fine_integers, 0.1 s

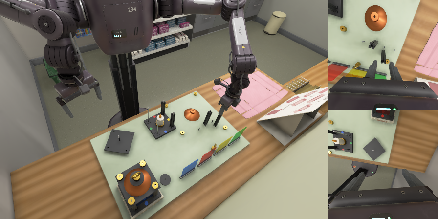R 403 -247 322, 0 0 -100, 41 -91 0, 110. L 531 361 152, 0 0 -100, -33 94 0, 34. Base. Camera 880 -174 818, -55 30 -78, 41 91 6
40265,-24733,32241,30715,6545,55,11000,53065,36059,15164,-5211,30978,8,3434,0,0,0

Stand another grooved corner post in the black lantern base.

40262,-24728,32249,30721,6544,60,11000,53005,36017,14976,-5213,30985,3,3434,7,-3,3
